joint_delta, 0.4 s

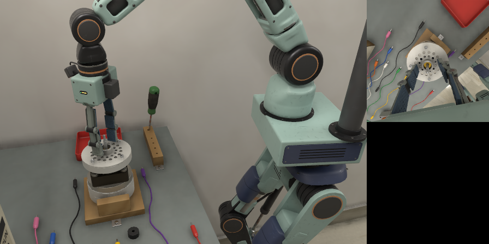R joints -7 30 8 95 -5 56 40, 530 115 189, -1 0 -100, -40 -92 0, 56. Torso joints 386. Base. Camera 384 810 642, -6 -86 -51, -100 7 0

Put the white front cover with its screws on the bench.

R501505500510501480499500 B500500500
